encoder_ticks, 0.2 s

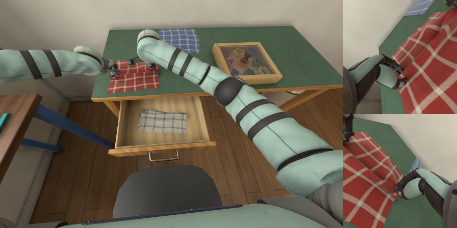R joints 81 14 -49 69 58 -100 90, 643 38 840, 0 -1 -100, 100 0 0, 0, tips 11 41 101, 17 39 102, 4 46 104. L joints 95 63 -97 95 65 -54 91, 638 219 812, 5 0 -100, -100 0 -5, 14, tips 13 -29 103, 17 -53 104, 4 -57 105. Torso joints 164. Base. Head -5 50. Camera 185 -6 1256, 45 -6 -89, -9 -100 2
2969,2212,1485,2831,2710,911,3073,0,11,41,101,17,39,102,4,46,104,3130,2763,947,3131,2789,1434,3078,14,13,-29,103,17,-53,104,4,-57,105,164,0,0,2048,1991,2616

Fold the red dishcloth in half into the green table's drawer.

2969,2212,1485,2831,2710,911,3073,0,16,59,91,16,29,96,4,37,100,3126,2762,947,3127,2784,1437,3079,0,16,-49,95,17,-40,100,4,-49,103,163,0,0,2048,1990,2616
